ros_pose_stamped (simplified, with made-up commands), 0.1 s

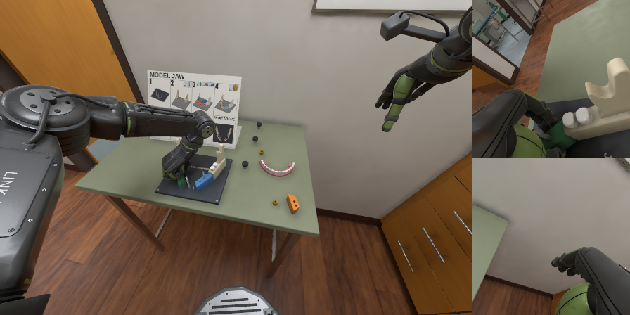R 440 -373 1156, 1 -1 -100, 87 -50 1, 96, tips 15 -12 123, 21 106 124, 4 106 125, -13 107 122, -28 104 102. L 494 181 894, -4 0 -100, 32 -95 -1, 18, tips 15 -29 124, 24 -63 125, 7 -62 126, -10 -43 56, -22 -42 51. Base. Head -3 44. Camera 104 -6 1355, 72 -3 -70, -5 -100 0
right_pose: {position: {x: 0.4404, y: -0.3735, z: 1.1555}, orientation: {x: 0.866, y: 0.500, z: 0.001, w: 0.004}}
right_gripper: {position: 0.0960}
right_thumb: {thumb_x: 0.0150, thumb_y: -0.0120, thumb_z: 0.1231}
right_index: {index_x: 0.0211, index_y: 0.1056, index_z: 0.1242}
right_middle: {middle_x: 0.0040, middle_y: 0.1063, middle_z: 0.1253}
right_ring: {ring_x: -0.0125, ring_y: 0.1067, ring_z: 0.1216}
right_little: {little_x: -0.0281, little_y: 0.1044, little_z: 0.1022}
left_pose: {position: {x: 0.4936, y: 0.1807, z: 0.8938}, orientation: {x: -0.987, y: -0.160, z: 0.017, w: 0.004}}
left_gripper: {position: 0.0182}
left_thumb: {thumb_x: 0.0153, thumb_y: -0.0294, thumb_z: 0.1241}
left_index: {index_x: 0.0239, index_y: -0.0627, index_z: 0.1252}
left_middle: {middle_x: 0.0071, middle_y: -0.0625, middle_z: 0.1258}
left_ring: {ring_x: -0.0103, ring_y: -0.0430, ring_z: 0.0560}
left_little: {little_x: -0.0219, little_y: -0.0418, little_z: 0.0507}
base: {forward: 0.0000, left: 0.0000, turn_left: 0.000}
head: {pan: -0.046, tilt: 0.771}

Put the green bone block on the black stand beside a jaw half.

right_pose: {position: {x: 0.4403, y: -0.3735, z: 1.1556}, orientation: {x: 0.866, y: 0.500, z: 0.001, w: 0.004}}
left_pose: {position: {x: 0.4943, y: 0.1808, z: 0.8921}, orientation: {x: -0.987, y: -0.160, z: 0.018, w: 0.004}}
left_gripper: {position: 0.0198}
left_thumb: {thumb_x: 0.0154, thumb_y: -0.0270, thumb_z: 0.1242}
left_index: {index_x: 0.0240, index_y: -0.0650, index_z: 0.1253}
left_middle: {middle_x: 0.0071, middle_y: -0.0651, middle_z: 0.1258}
left_ring: {ring_x: -0.0106, ring_y: -0.0425, ring_z: 0.0558}
left_little: {little_x: -0.0212, little_y: -0.0410, little_z: 0.0514}
base: {forward: 0.0000, left: -0.0001, turn_left: 0.000}
